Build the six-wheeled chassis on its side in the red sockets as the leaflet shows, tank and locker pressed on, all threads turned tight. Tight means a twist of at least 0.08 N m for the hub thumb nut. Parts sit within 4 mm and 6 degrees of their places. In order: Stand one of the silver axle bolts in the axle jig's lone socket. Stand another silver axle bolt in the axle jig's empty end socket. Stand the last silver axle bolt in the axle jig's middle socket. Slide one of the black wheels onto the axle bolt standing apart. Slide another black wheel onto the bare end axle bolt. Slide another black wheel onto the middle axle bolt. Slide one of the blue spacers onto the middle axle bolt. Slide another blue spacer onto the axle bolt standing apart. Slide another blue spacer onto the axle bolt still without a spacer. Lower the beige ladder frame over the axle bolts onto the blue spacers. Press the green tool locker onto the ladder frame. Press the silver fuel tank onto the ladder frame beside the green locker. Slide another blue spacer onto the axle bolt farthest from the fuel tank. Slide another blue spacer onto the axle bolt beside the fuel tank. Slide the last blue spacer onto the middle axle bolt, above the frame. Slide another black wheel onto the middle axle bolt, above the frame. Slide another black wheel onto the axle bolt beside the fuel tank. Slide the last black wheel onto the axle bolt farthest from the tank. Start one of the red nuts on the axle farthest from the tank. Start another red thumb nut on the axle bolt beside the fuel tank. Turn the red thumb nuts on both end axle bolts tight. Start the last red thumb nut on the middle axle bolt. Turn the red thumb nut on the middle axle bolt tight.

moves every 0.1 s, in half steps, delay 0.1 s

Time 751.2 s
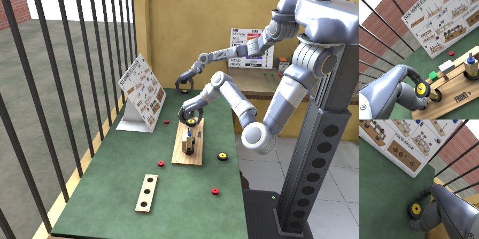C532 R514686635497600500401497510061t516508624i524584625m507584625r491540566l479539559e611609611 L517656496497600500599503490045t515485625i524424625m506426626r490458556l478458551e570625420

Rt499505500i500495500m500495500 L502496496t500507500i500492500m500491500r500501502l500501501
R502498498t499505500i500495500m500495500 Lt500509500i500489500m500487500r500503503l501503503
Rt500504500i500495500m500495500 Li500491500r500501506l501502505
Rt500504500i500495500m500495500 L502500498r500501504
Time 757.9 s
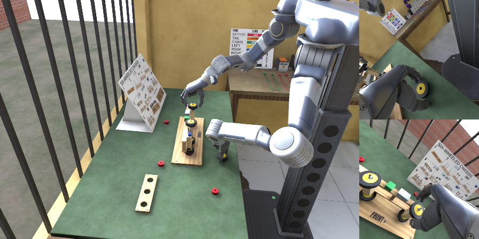C532 R521656534498600500401498510056t515511625i524581626m506582625r490542558l478541553e596622593 L553687474501600503465503407052t515490625i524423625m506423626r490460566l479461560e581610391

Rt500499500i500502500 Lt500496500i500505500m500506500
Rr500500502l500500503 Lt500495500i500505500m500506500
Rl500500502 Lt500500499i500505500m500503500
Rr500500502 Lt500497500i500501500m500502499
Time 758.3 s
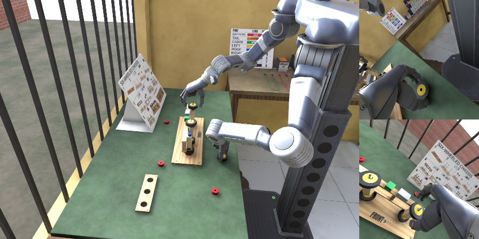C532 R521656534498600500401498510060t515509625i524584625m507584625r490541562l478540558e596622593 L553687474501600503465503407044t515487625i524428626m506429626r490460566l479461560e581610391

Rr500500502 Lt500491499i499502499m500503498r500500498l500500498
Rr500500502l501500501 Lt500488499i499502499m500504498r500500497l501500497
Li499505499m500505499r500500497
R502498504r500499501 L502496500m500506499r500500497l501499497
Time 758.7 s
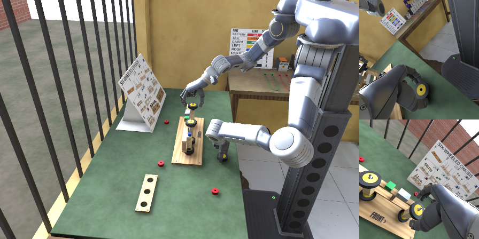C532 R521656534498600500401498510060t515509625i524584626m507584625r490541565l479539559e596622593 L553687474501600503465503407043t515486624i523428625m506429625r490460564l479461557e581610391

R502486518r500499501e503488514 L500478500500496502500r500500497
R502474534500498500500e507482527 L492456501500490502500t501490499i500505499r500500497l500500498
R490470543500488500500r500500501e506474535 L472440503500470500500r500500497l500500498
R467474543500476500500e500464538 L453428505500450500500
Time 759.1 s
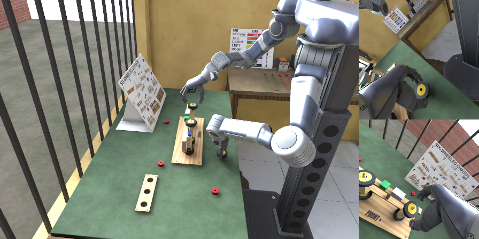C532 R521652539498600500400498508060t515509625i524584626m507584625r490540566l479539559e597620596 L551680475501600503471503404042t515486624i524429625m506429626r490460560l479460554e582608390

R443494526500460500500e480454534 L445422508500442500500r500499497l500499498
R425516508500446500500 L441422508500440500500
R424536500500440500500 L439422506500438500500
R432554499500440500500 L441420506500438500500t500490499r499499499l500499499
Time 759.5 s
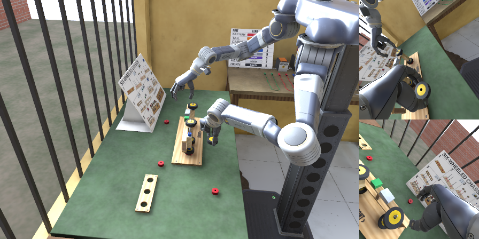C532 R507653544498600500403498474060t515509625i524584625m507584625r490540566l479540559e592611604 L538663476500600502515502401042t515486624i524429625m506429626r490459557l479460552e583604386

R444564500498442502500 L447422507500440500500
R452570501498444502500e452484479 L449426507500442500500
R456570501500446502500e448498460 L449430507500442500500r500499499
R456570501500450502500e446514442 L447434507500444500500
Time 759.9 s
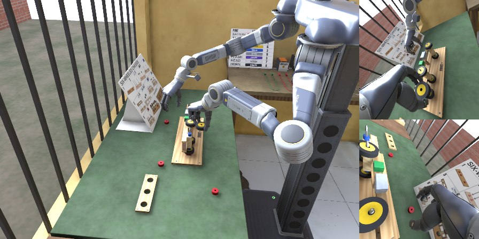C532 R494668544499600499424499435060t515509625i524584626m507584625r490540566l479540559e581604602 L525646477499600502558502418042t515486624i524429625m506430626r490458557l478459551e579602387

R470564497498462502500e458522441 L457464506502454500500
R486552497500480502500e476520455 L471504505500466500500
R498534498500492502500e491512475 L486532503500480502500
R504516500e495506487 L498544502
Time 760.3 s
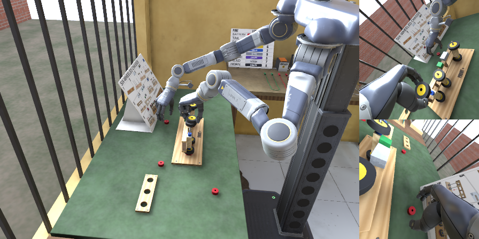C532 R488681544499600498441498419060t515509625i524584626m507584625r490540566l479540559e573608591 L516642479498600501580502440042t515486624i524429625m506429626r490458556l478459551e572604392

L502534500500498500500
L504518498
L502506500
hold
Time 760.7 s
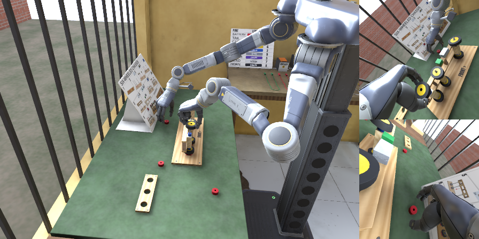C532 R488682544498600498441497419060t515509625i524584626m507584625r490540566l479540559e572608589 L516648478498600502581502442042t515486624i524429625m506430626r490458556l478459551e575608393

hold
hold
Rt500505500i500495500m500495500 L502500502
R502496500 L498500504
Ri500495500m500495500
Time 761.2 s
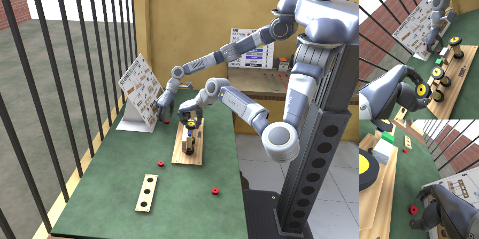C532 R488682544499600498441497419055t515511625i524581626m507581626r490540566l479540559e572608589 L515648479498600501581502442042t515486624i524429625m506430626r490458556l478459551e575608393

Rt500504500i500496500m500496500 L500502500
Rt500501500i500499500m500499500 L502514500
Rt501505499i500497499m500497499r500500499l500500499 L502526500
Rt500502500i500499500m500499500r500499500l500499500 L502534500
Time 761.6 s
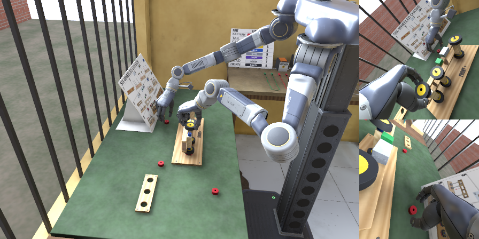C532 R488682544499600498441497419047t515515625i524577626m507577625r490540566l479540559e572608589 L515650479498600501581502442042t515486624i524429625m506430626r490458556l478459551e575609394

Rt500503500i500498500m500498500r500500499 L502536500
Rt500500501i500501500m500501500r500500501 L502522500
hold
Rt500499500i500501500m500501500 L502500498
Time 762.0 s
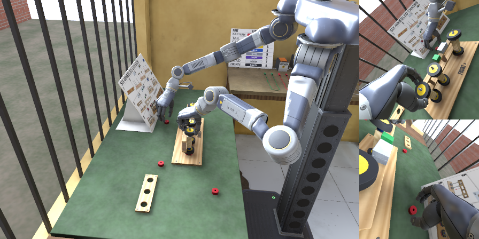C532 R488681544499600498441497419043t515518625i524576625m506576625r490540566l479539559e572608590 L515656479498600502581502442042t515486624i524429625m506430626r490458556l478459551e577612395

hold
Lt500493500i499504500m500504499
Lt500497500i500501500m500501500
L502496500t500501500i500499500m500499500
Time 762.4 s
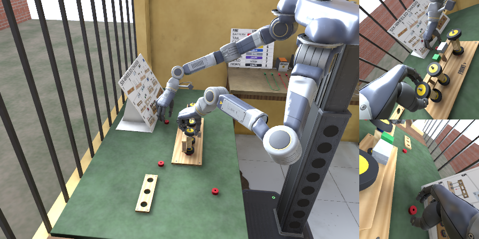C532 R488681544499600498441497419045t515517625i524577625m507577625r490540566l479539560e572608589 L515657479498600502581502442043t515487625i524429626m506429626r490458556l478459551e577612395

L502494500t500502500i500498500m500498500
L500492498t500503500i500497500m500497500
L489482485t500504500i500496500m500496500
L477476467t500505500i500489500m500488500r500500503l500501502
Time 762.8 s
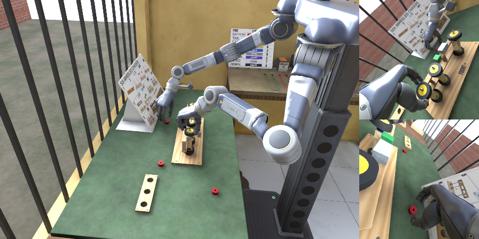C532 R488681544499600498441497419045t515517625i524577625m507577625r490540566l479539560e572608589 L514655478498600502581502441048t515489625i524426626m506427626r490458556l478459551e577611395

L456490455t500502500r500501504l500502505
L441514452t500499500m500493499r500502507l500501504
L430550457
L425580464r500501505l501500502
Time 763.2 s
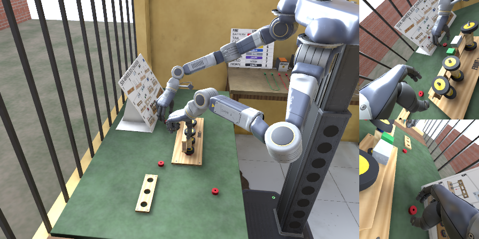C532 R488681544498600498441497419045t515517625i524577625m507577625r490540566l479539560e572608589 L503656469498600502581502442061t515492625i524416626m506416626r490460562l478460556e576607392

L427588468r500500502e469506527
L432586473r500500502l500500502e467506531
L456574481l500500502e477512530
L481556490
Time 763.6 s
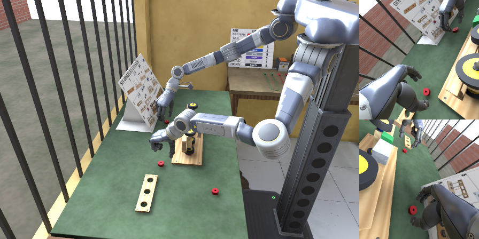C532 R488682544499600498441497419045t515517625i524577625m507577625r490540566l479539560e572608590 L487675462499600502581502442060t515491625i524416626m506415625r490460566l478460558e570608397

L494532497
L502512500
L502502500500500502500l500501501
L502500500
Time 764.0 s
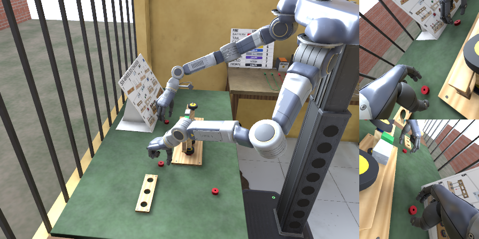C532 R488681544498600498441497419045t515517625i524577625m507577625r490540566l479539560e572608590 L486681461498600502581502442060t515491625i524416626m506415625r490460566l478460559e568610400

hold
hold
L502500502t500497500i500504500m500504500
Lt500496500m500505500
Lt500496500i500505500m500505500
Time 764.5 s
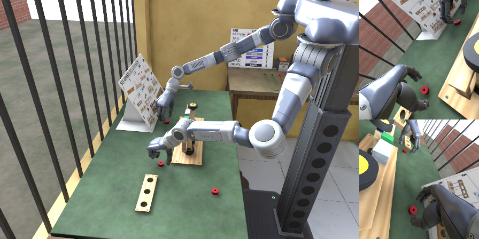C532 R488682544499600498441497419045t515517625i524577625m507577625r490540566l479539560e572608589 L485682461498600502581503441057t515489625i524418626m506417625r490460566l478461560e568611401

L502500500t500496500i500505500m500505500
L504508500t500496500i500505500m500505500
L504516500t500496500i500506500m500505500
L502520500t500496500i500506500m500505500
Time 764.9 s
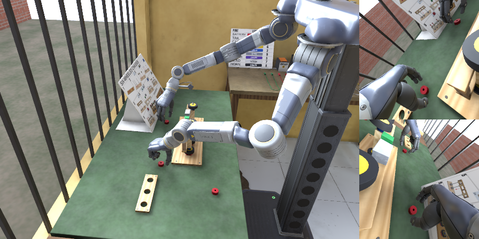C532 R488681544499600498441497419045t515517625i524577625m507577625r490540566l479539560e572608590 L485683461498600502581503442046t515485625i524424626m506424625r490460566l478461560e569611401

L502518500t500496500i500506500m500505500
L502510500t500495500i500506500m500505500
L502504500t500495500i500506500m500505500
Lt500495500i500506500m500505500
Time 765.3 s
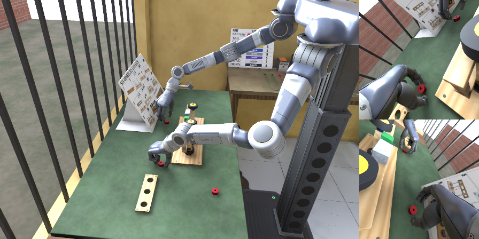C532 R488682544499600498441497419045t515517625i524577625m507577625r490540566l479539560e572608590 L485687461498600502581503441033t515479625i524432626m506430625r490460566l478461560e569612402

Lt500494500i500506500m500505500
Lt500494500i500506500m500505500
Lt500494500i500506500m500505500
Lt500498500i500503500m500505500
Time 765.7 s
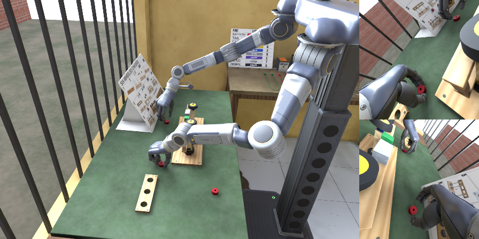C532 R488681544499600498441497419045t515517625i524577625m507577625r490540566l479539560e572608589 L485687461498600501581503442022t515475625i524438626m506437625r490460566l478461560e569613403

Li499501499m500505500
Lt500493498i499505498m500501499
Lt500488497i499507498m500502498r500499498l501499498
L502496500r500500497
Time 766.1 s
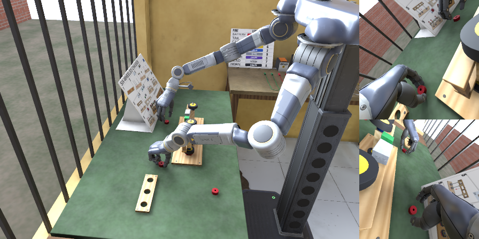C532 R488682544499600498441497419045t515517625i524577625m507577625r490540566l479539560e572608589 L485687461498600501581503441020t515474625i524440626m506439626r490460566l478461560e569612403

L502474500m500503498r500500497l501499497
L504448500500498500500m500504498r500500497e498480482
L512422505500488500500t502489498r500500497l500500498
L523408512500476500500r500500497l500500498
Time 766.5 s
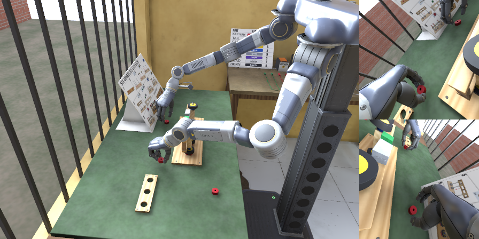C532 R488682544499600498441497419045t515517625i524577625m507577625r490540566l479539560e572608590 L486679461498600501582502443019t514473625i524440626m506438625r490460562l479460556e569611400

L534408520500460500500t502488497r500500497l500500498
L544416527500446498500t502487497i498507498m500505499l500499498
L547420527500438500500t502486496i498508497m500505498r500499497l500499498
L549424529498436500500t502487497l500499498e482522538
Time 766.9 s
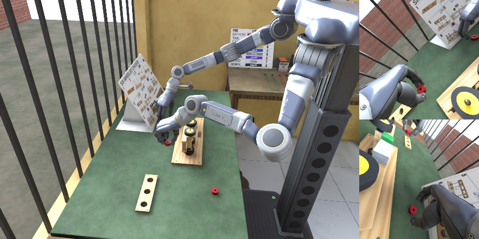C532 R488681544499600498441497419045t515517625i524577625m507577625r490540566l479539560e572608590 L494659466498600501596503474019t515473625i524440626m506438625r490460559l478459554e573612398

L557436534498436500500l500499498e467516549
L565450537500436500500r500499499l500499498e462518560
L572466540500438498500e460520572
L572482542498444498500e464518577
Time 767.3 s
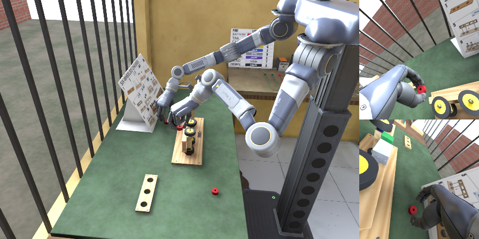C532 R488682544499600498441497419045t515517625i524577625m507577625r490540566l479539560e572608589 L506646473496600500597504523019t515473625i524440626m506438625r490458557l478458551e568617408

L553504532498460498500r499499499e480516560
L532520517498478498500e495514534
L516520506
L506510501
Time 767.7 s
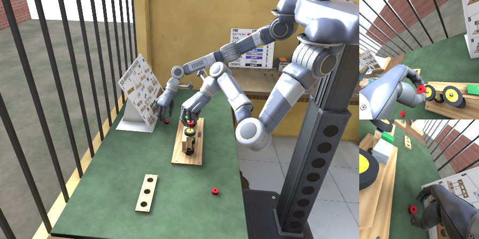C532 R488682544499600497441497419045t515517625i524577625m507577625r490540566l479539560e572608590 L516647478497600499588503547019t515473625i524440626m506439625r490458556l478458551e564621420

L502504500500500498500
hold
hold
hold
hold
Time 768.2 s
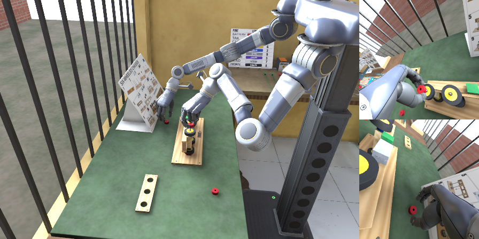C532 R488681544499600498441497419045t515517625i524577625m507577625r490540566l479539560e572608590 L516648479498600499588502547019t515473625i524440626m506438625r490458556l478458551e564621421

L500500500
hold
L500500500
L502506500
L502514500
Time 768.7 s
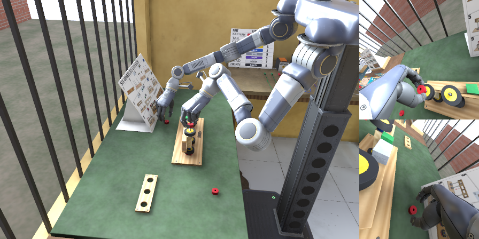C532 R488681544499600498441497419045t515517625i524577625m507577625r490540566l479539560e572608590 L515648479498600499588502547019t515473625i524440626m506438625r490458556l478458551e564621421

L502516498
L502514498
L502510498
L502506498
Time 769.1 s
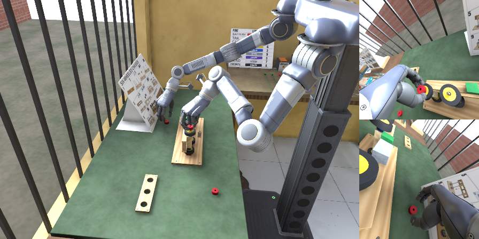C532 R488681544499600498441497419045t515517625i524577625m507577625r490540566l479539560e572608590 L515652479498600499588502547019t515473625i524440626m506438625r490458556l478458551e566622421

hold
hold
R504508498t500505500i500496500m500496500
R506520499t500506500i500495500m500495500
